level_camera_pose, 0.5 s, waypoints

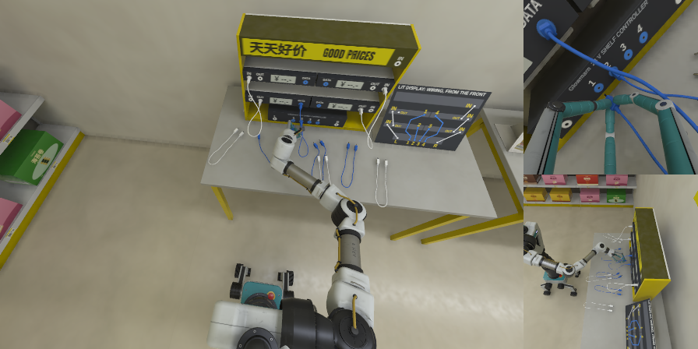R 162 907 741, 25 55 80, 14 80 -59, 5, tips 0 -5 197, 11 4 199, -9 4 199. Base. Camera 959, 0 89 45, 100 0 0
R540727435525555580514580441005t500500500i500500500m500500500 B500500500

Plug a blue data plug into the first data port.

R541727439525554580514580442010t500511495i478490491m522489490
